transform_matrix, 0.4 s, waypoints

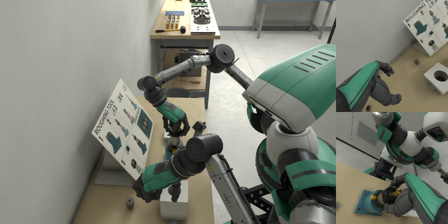R 453 -99 1050, 1 0 -100, -97 25 -1, 43, tips 13 16 124, 23 74 125, 6 74 125, -10 43 56, -22 42 51. L 471 256 1116, 0 1 -100, -99 11 0, 61, tips 15 -9 124, 24 -84 125, 7 -85 125, -10 -40 66, -21 -39 59. Base. Camera 403 663 1652, 8 -83 -56, -100 -9 -2
right matrix: -0.248 -0.969 0.010 0.453 -0.969 0.248 0.000 -0.099 -0.002 -0.009 -1.000 1.050; gripper: 0.043; thumb: 0.013 0.016 0.124; index: 0.023 0.074 0.125; middle: 0.006 0.074 0.125; ring: -0.010 0.043 0.056; little: -0.022 0.042 0.051
left matrix: -0.109 -0.994 -0.003 0.471 -0.994 0.109 0.006 0.256 -0.005 0.003 -1.000 1.116; gripper: 0.061; thumb: 0.015 -0.009 0.124; index: 0.024 -0.084 0.125; middle: 0.007 -0.085 0.125; ring: -0.010 -0.040 0.066; little: -0.021 -0.039 0.059
base: 0.000 0.000 0.000

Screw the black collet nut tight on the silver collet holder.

right matrix: -0.254 -0.967 0.007 0.453 -0.967 0.254 0.008 -0.099 -0.009 -0.005 -1.000 1.050; gripper: 0.028; thumb: 0.018 0.035 0.121; index: 0.022 0.066 0.124; middle: 0.006 0.067 0.123; ring: -0.010 0.044 0.056
left thumb: 0.016 -0.009 0.124
base: 0.000 0.000 -0.001
